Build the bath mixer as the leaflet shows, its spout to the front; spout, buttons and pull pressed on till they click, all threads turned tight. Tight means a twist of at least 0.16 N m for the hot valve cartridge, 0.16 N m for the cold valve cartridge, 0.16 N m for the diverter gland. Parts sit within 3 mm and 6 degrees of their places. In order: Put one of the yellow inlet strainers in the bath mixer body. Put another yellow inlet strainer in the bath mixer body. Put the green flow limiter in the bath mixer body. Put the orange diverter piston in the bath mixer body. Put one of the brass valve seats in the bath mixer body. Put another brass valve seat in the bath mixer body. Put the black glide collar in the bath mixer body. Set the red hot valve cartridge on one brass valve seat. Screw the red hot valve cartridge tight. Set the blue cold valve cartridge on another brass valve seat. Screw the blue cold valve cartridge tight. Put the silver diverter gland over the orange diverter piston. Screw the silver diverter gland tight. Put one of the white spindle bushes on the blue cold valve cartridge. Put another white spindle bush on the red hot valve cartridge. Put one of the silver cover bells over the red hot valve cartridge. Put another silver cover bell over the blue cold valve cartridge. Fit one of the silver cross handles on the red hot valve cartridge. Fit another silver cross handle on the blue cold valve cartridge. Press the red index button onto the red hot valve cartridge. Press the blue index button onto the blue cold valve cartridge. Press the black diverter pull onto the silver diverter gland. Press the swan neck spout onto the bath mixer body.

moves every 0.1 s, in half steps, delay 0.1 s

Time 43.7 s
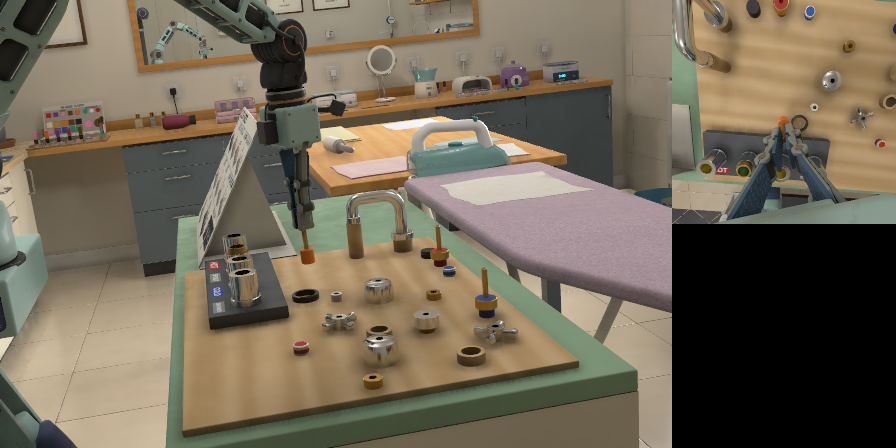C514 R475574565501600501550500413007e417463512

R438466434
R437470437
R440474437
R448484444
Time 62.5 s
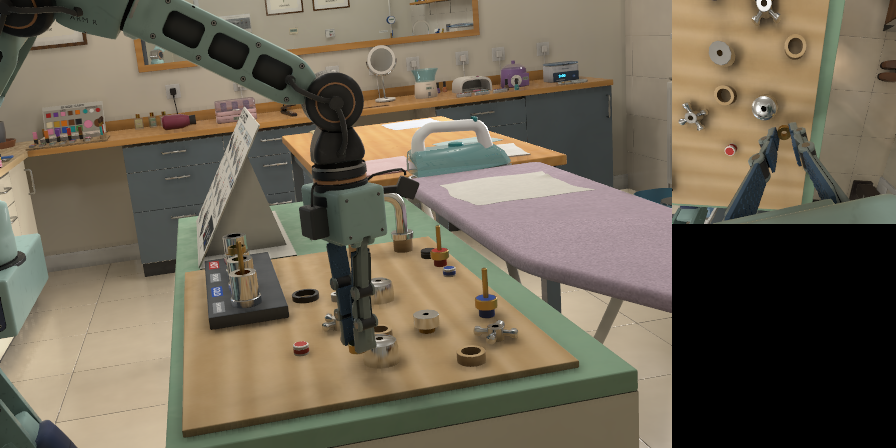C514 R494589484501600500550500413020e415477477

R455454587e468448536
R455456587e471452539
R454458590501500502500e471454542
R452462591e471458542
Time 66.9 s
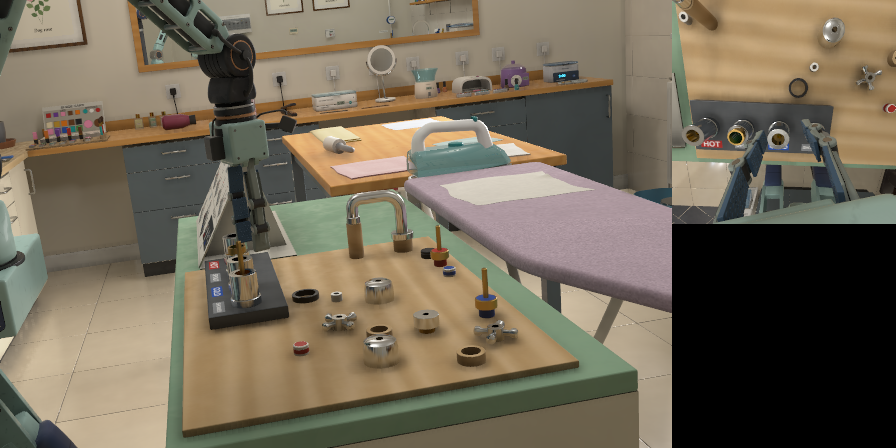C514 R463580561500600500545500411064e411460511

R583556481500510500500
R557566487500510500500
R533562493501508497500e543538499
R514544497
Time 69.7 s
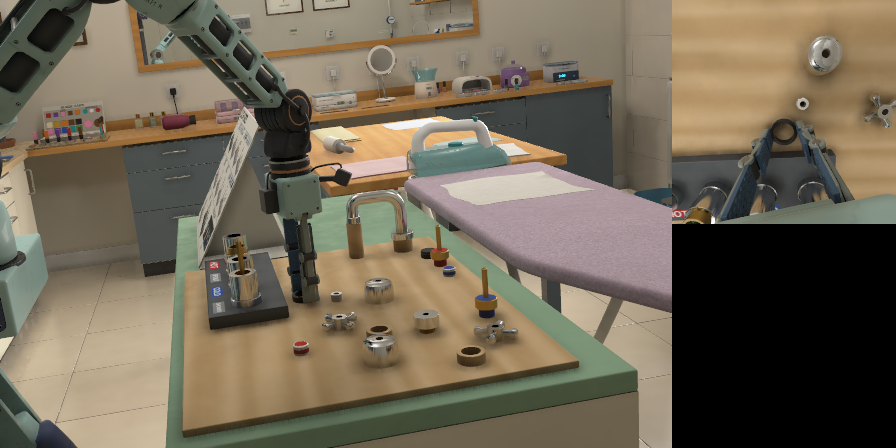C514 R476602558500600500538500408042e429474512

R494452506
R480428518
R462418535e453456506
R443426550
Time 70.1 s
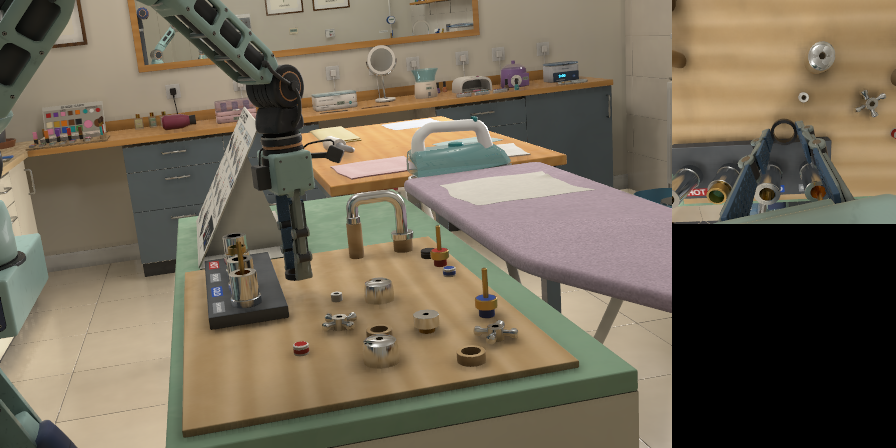C514 R472588562501600500538500408042e420466512

R431446561
R424466570
R421480572
R432494559
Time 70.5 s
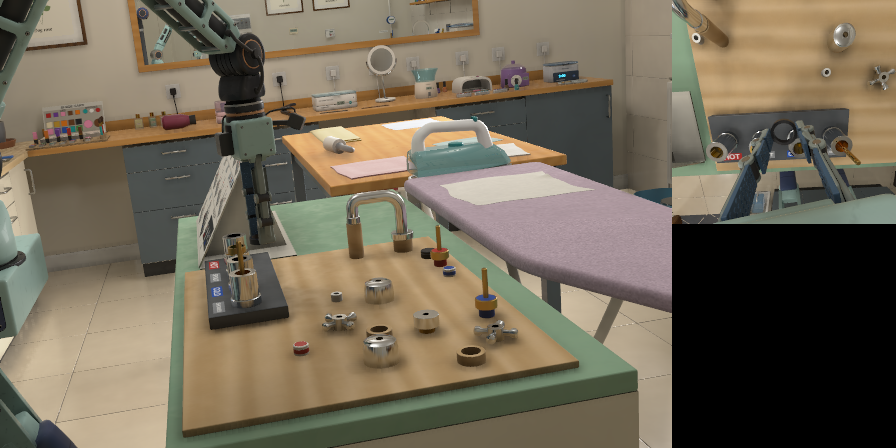C514 R456579576501600499538499408042e411459520

R446504546
R465510531
R482512517
hold
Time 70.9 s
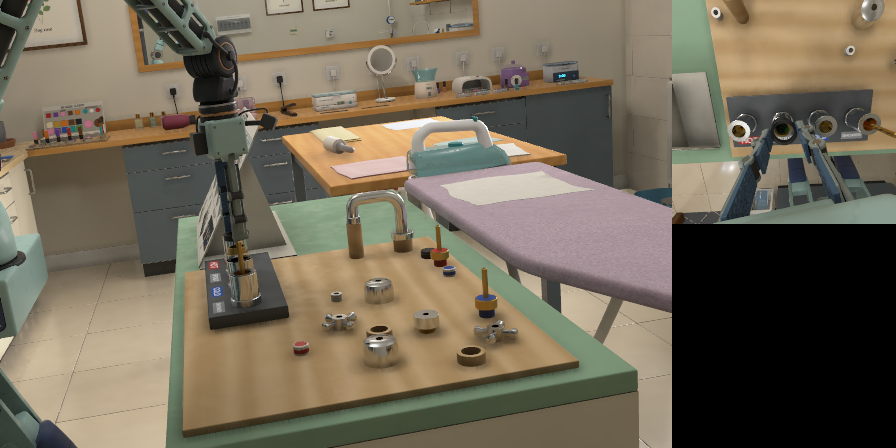C514 R447581583500600499538499408042e410458524

R498502501
R500500500
hold
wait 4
R500508500
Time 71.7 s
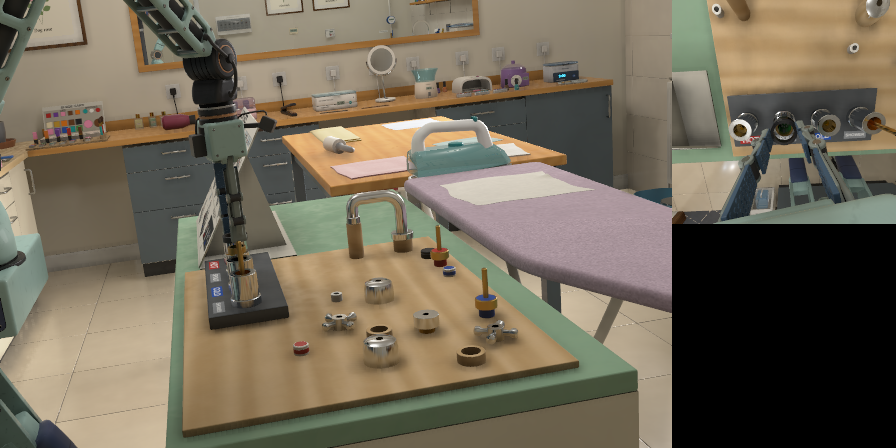C514 R447581583500600500538500408042e410458524

R502516499
R502518499e514510497
R500514500
R499508498
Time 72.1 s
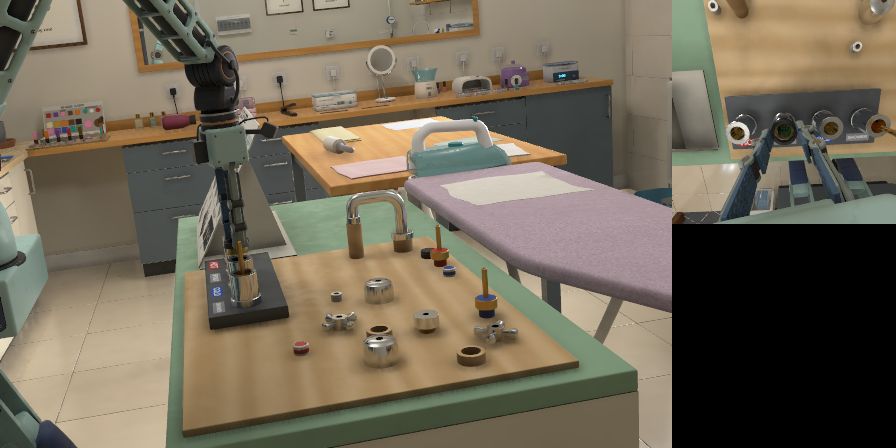C514 R448584583500600500538500408042e413460524

hold
hold
hold
R500506500
R500512500
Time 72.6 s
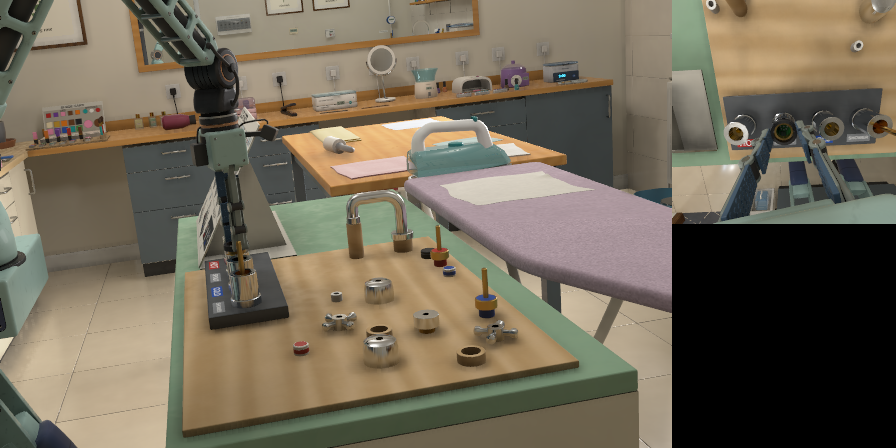C514 R447585583500600500538500408042e413460524

R500510500
hold
hold
R501500502500500500514
hold
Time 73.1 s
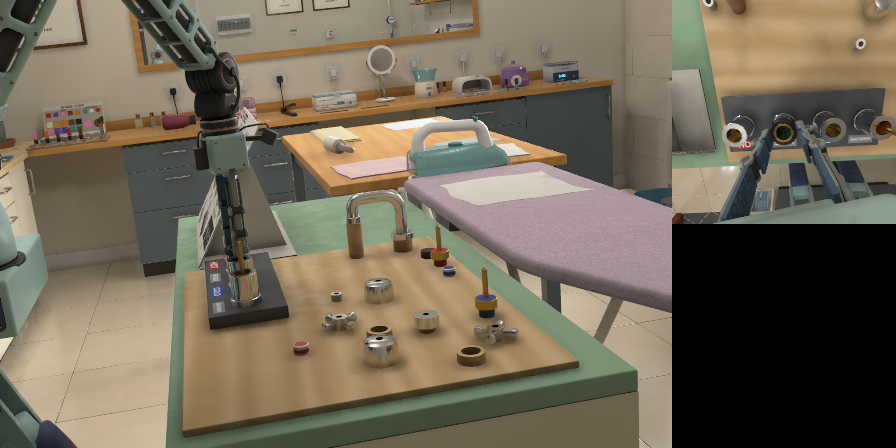C514 R447586583500600500538500408042e414460524

R500500500
hold
hold
hold
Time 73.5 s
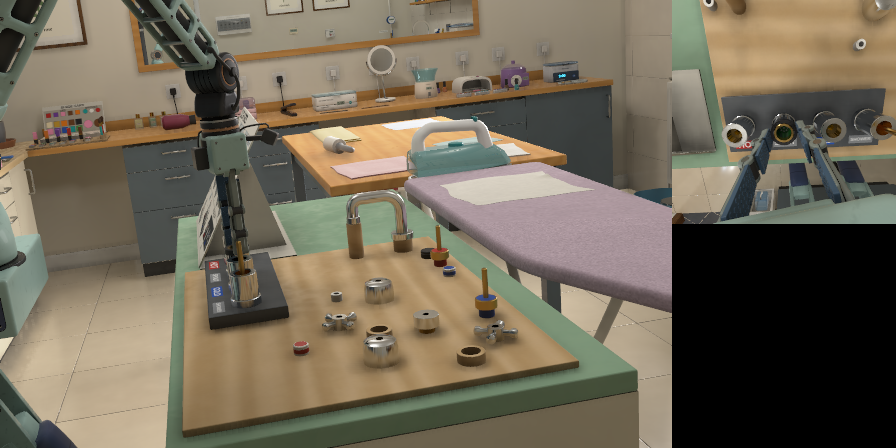C514 R447586583500600500538500407052e414460524

hold
hold
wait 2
R500478500502498499500
R507458501502494499500
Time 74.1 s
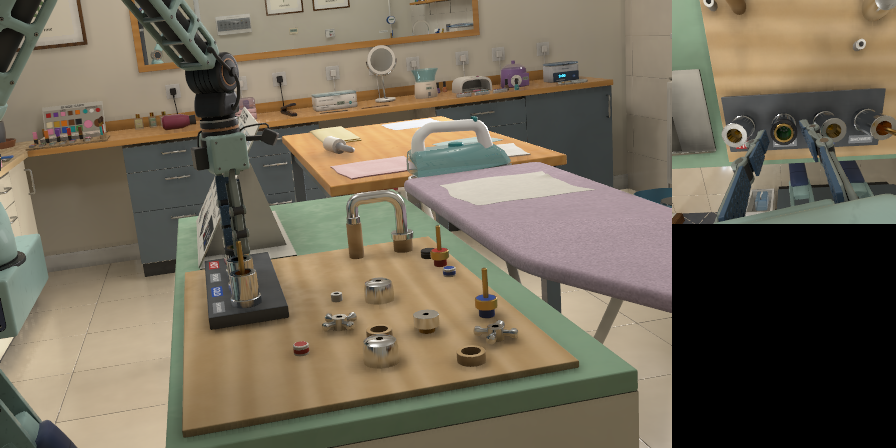C514 R448585583500600500539500408056e412460524

R543462499501488497500
R582480500502482495496
R603492500503478496500
R602494498503478496500e553540484
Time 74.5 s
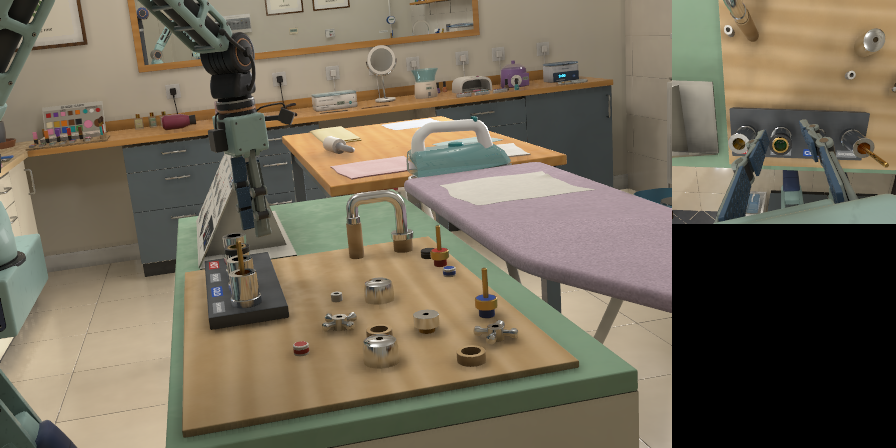C514 R462579583502600502550500413052e416462521

R605496499503478494500e554544486
R606498501503478494500e550546491
R604500501503478494500e548548496
R603502500503476494500e548550496
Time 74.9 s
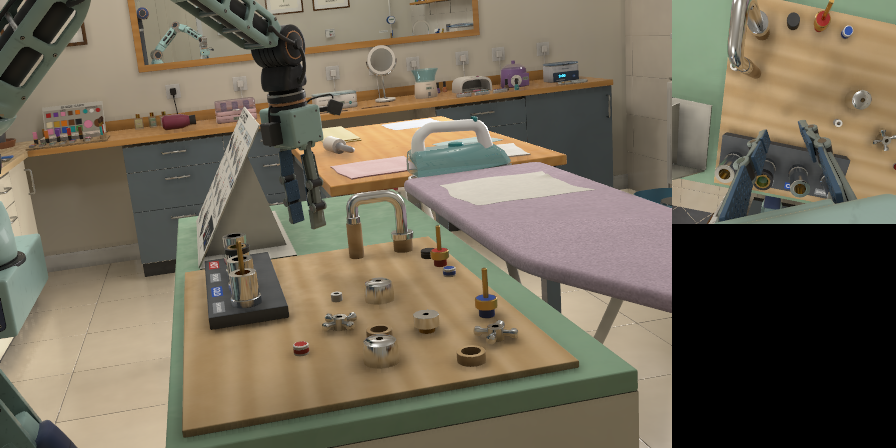C514 R485578583505600505564501423052e428473519

R600502499503478494500e546552500
R603502500505478493500e544558505
R604502501505478493500e544564510
R604504501505478493500
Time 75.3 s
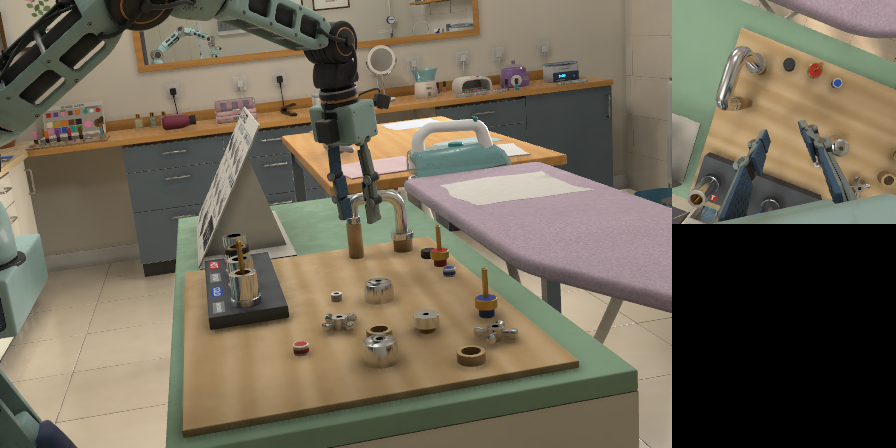C514 R507578583507599509576501435052e439486520

R602504502505478493500
R602506502504478495500
R586508502504482495500
R565510502502488495500
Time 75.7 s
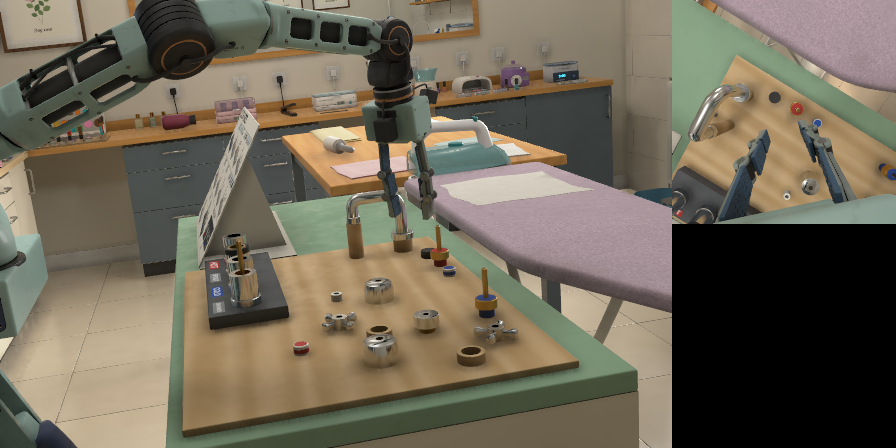C514 R528580584507599514585502448052e447504529

R544506501502494495500
R524506502
R513504502
hold
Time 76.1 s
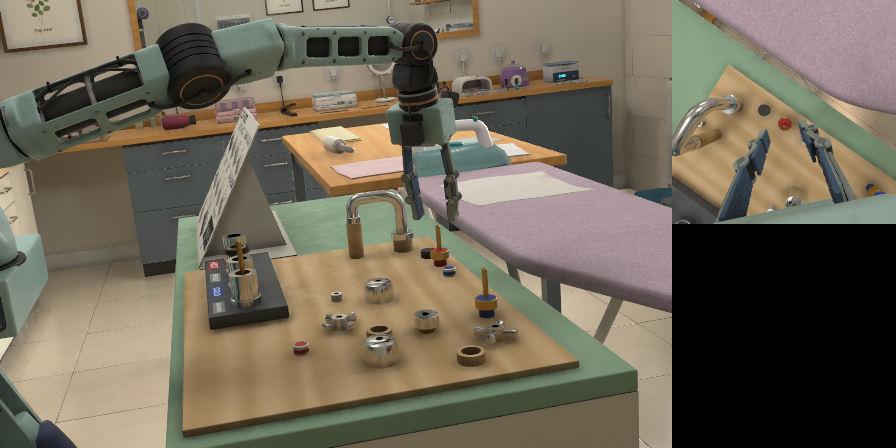C514 R534581584508598515587500450052e449511535

hold
hold
hold
hold
hold
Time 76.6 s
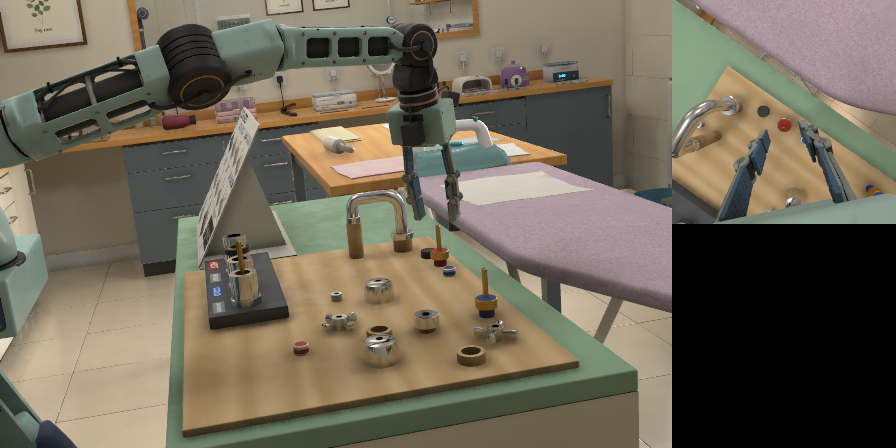C514 R534581584509598515586500450052e449511535

R501520502
R499540503
R499550503
R502546499
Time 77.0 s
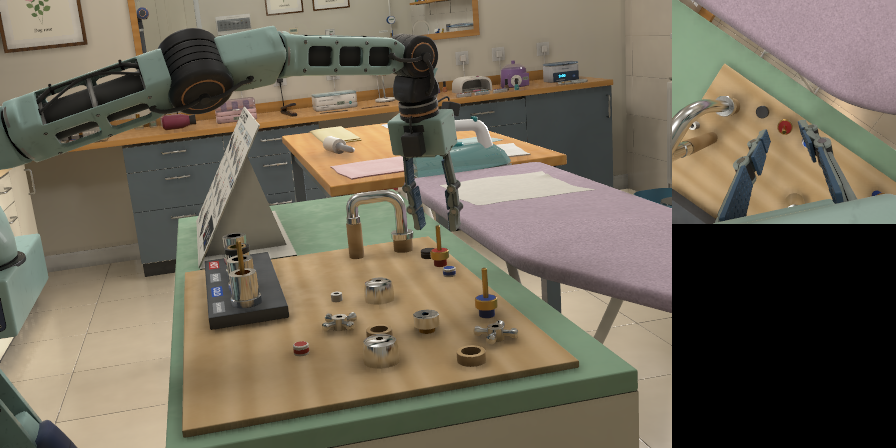C514 R534588584509598515586500450052e449513534

R500546500
R501546502
R500534500
R500522500
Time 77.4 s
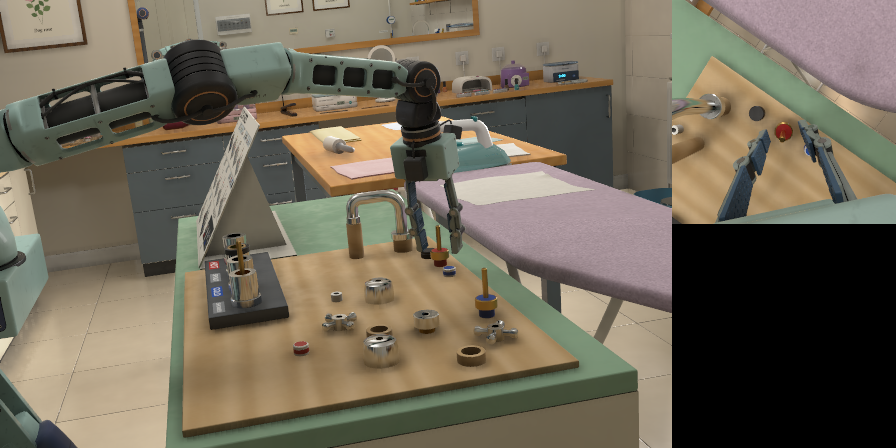C514 R534597584509598515586500450052e450517534

R500510500
hold
hold
R500500500500500500470
hold
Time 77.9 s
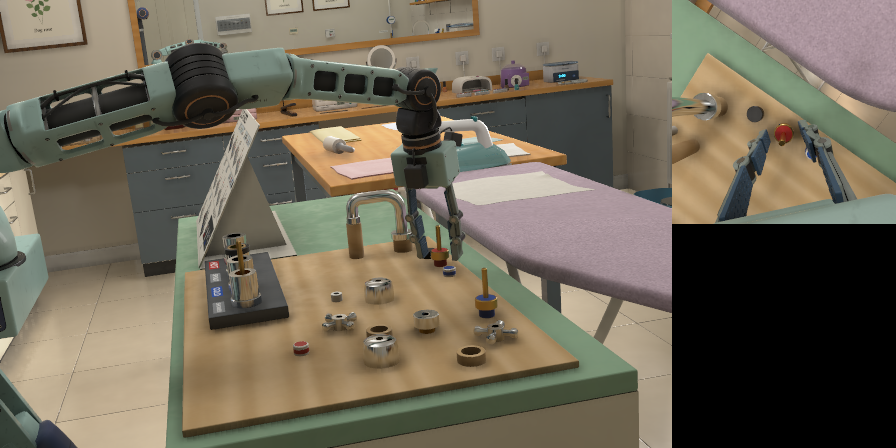C514 R534599584509598515586500450052e450518534

hold
hold
hold
hold
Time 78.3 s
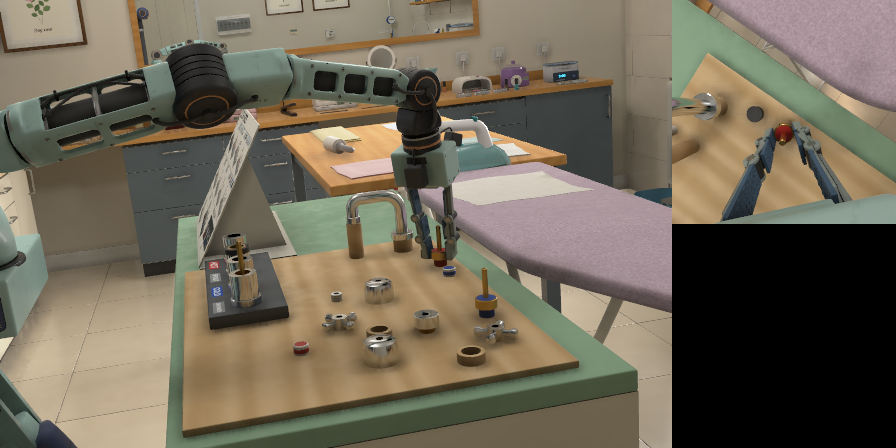C514 R534599584509598515586500450031e451518534

hold
hold
R486486503500492500500
R465474508500480500500e496462468
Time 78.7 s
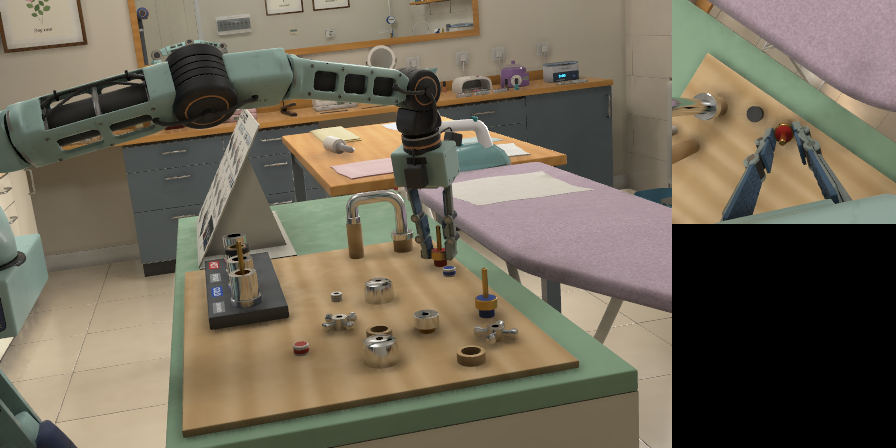C514 R533598585508598515588500452031e450516533

R436466513500454500500e492448452
R412466519499432503500e486446450
R403466522499422503500e485454456
R399468524499420503500e486464462
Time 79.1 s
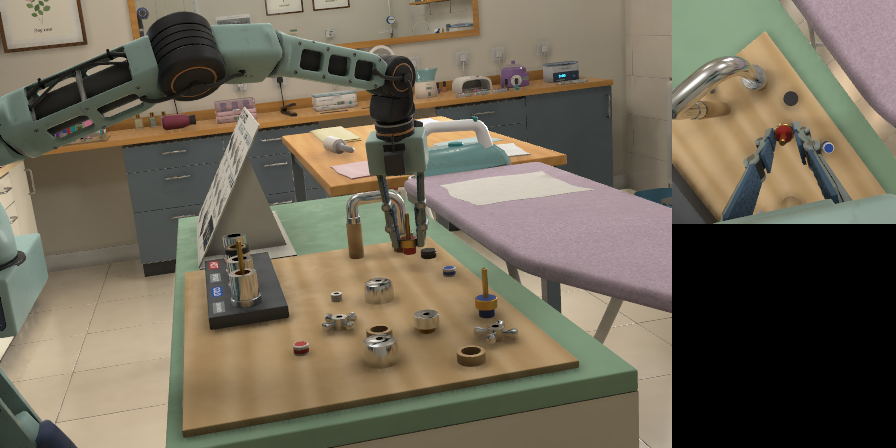C514 R516591588502599517600499493031e448505523

R396472524499418503500
R396472524499418503500
R398474523499420503500
R398474523499420503500
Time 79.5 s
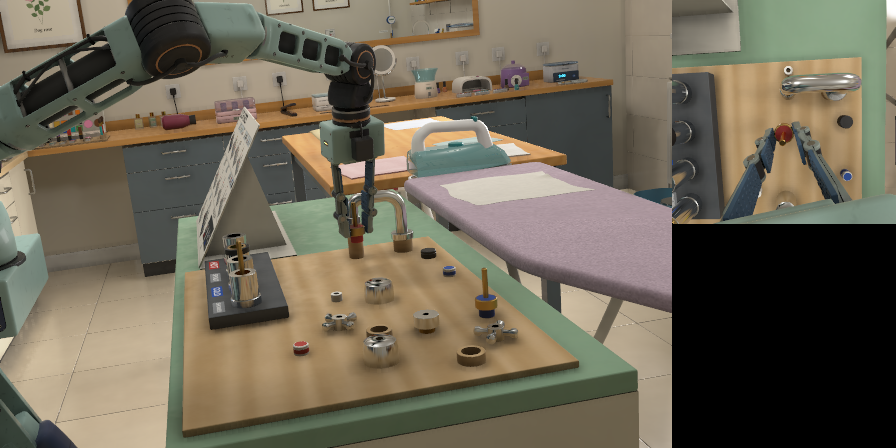C514 R494585593492599514586499551031e444497517

R396476524499420503500
R396476524499418503500e496492497
R398478523499420503500
R396478524499420503500
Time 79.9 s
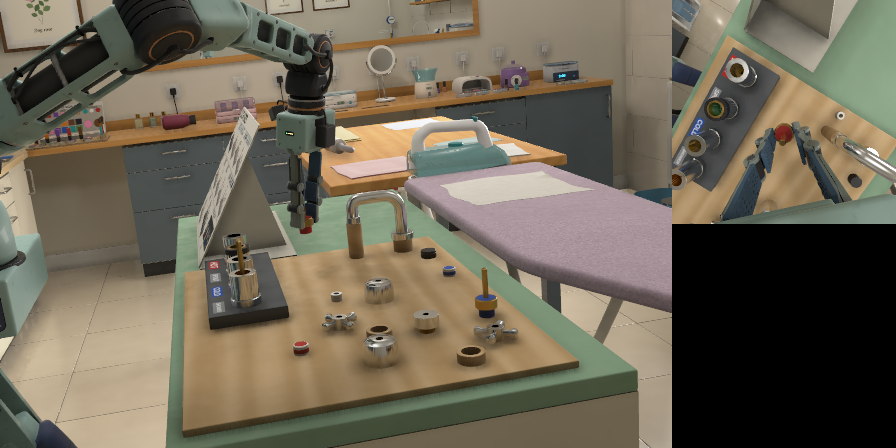C514 R472580598485599507541500591031e443494516

R399482524499420503500
R399484524499420503500
R412492519499434503500e501502518
R433498515501452502500
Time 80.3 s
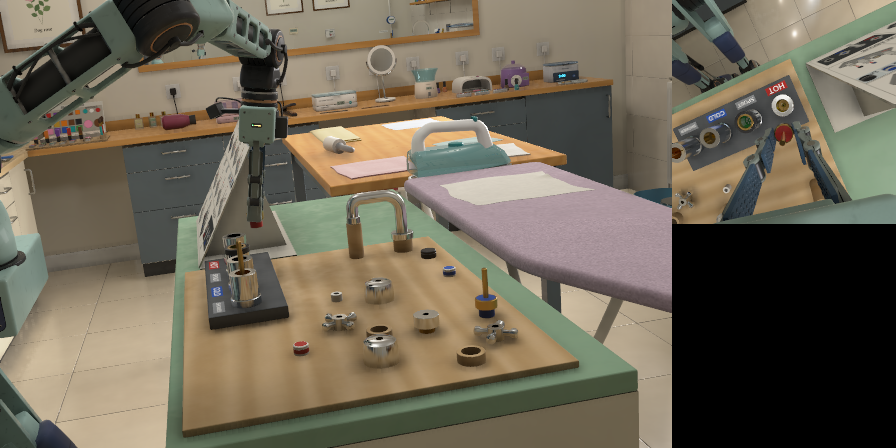C514 R451577602484599497487501599031e442492520

R457506510501474502500
R476508506
R489506501
hold
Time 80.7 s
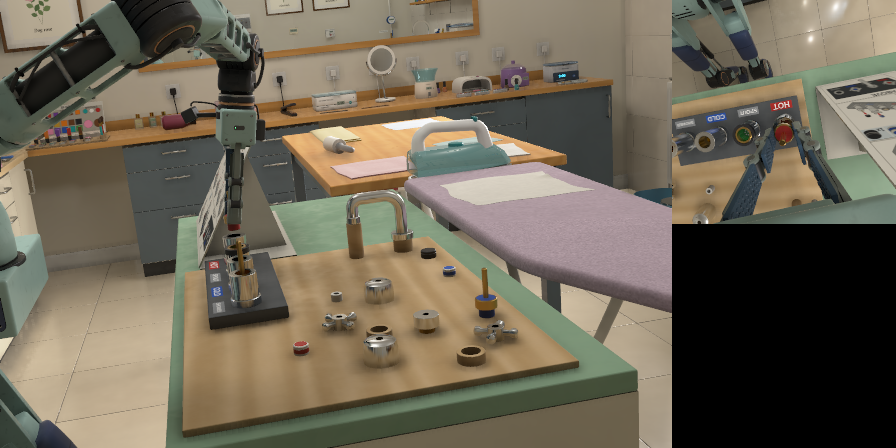C514 R445578604484599496475500597031e442492522

hold
hold
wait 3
R500506500
R501512497
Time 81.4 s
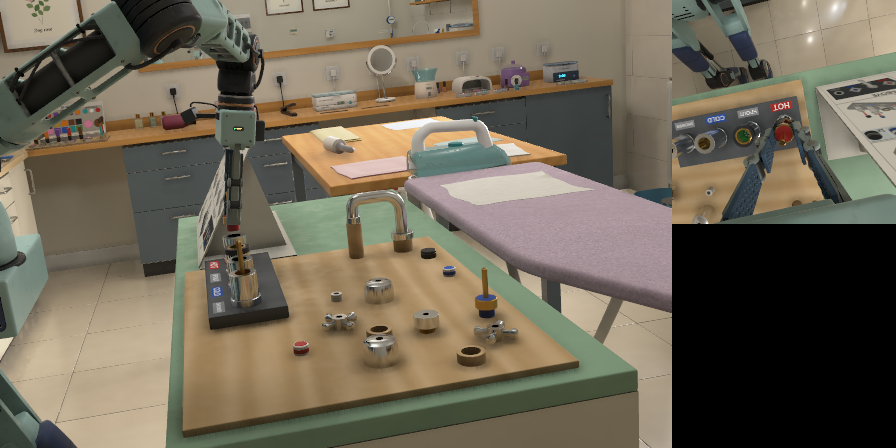C514 R445578603484599496475500597031e442492522

R501514497
R499510498
R500510500
R500510500
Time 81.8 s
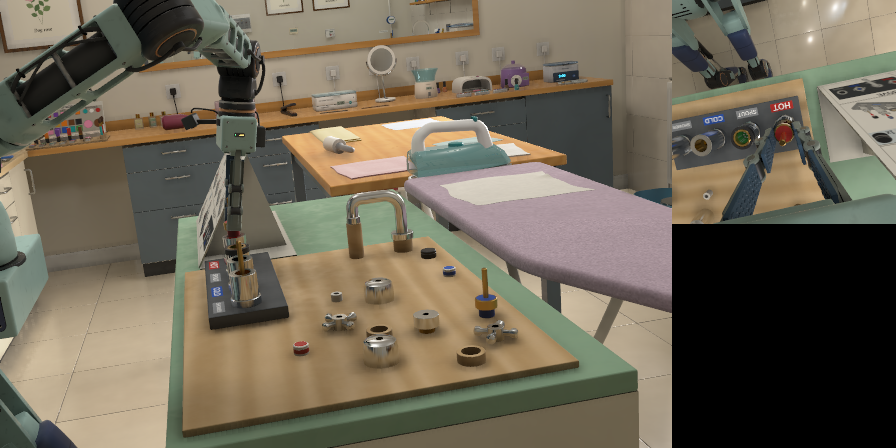C514 R445581603484599496475500597031e443493522

R500510500
R500508500
hold
hold
